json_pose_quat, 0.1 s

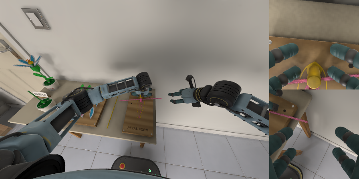R 468 -188 119, 54 29 -79, 46 -89 0, 60, tips 19 -38 131, 19 38 131, -19 38 131, -19 -37 131. L 543 13 12, 37 3 -93, 8 -100 -1, 38, tips 19 27 111, 19 -27 111, -19 -27 111, -19 27 111. Base. Head 7 48. Camera 131 9 523, 66 8 -75, 12 -99 0
{"right": {"position": [0.468, -0.188, 0.119], "rotation": [0.079, -0.919, -0.224, -0.316], "gripper": 0.060, "thumb": [0.019, -0.038, 0.131], "index": [0.019, 0.038, 0.131], "middle": [-0.019, 0.038, 0.131], "ring": [-0.019, -0.037, 0.131]}, "left": {"position": [0.543, 0.013, 0.012], "rotation": [0.010, -0.981, -0.038, -0.190], "gripper": 0.038, "thumb": [0.019, 0.027, 0.111], "index": [0.019, -0.027, 0.111], "middle": [-0.019, -0.027, 0.111], "ring": [-0.019, 0.027, 0.111]}, "base": [0.000, 0.000, 0.000], "head": [0.125, 0.846]}

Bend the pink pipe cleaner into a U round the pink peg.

{"right": {"gripper": 0.061, "middle": [-0.019, 0.037, 0.132], "ring": [-0.019, -0.038, 0.131]}, "left": {"position": [0.542, 0.014, 0.000], "rotation": [0.012, -0.981, -0.046, -0.190], "index": [0.019, -0.028, 0.111], "middle": [-0.019, -0.028, 0.111], "ring": [-0.019, 0.028, 0.111]}, "head": [0.123, 0.846]}
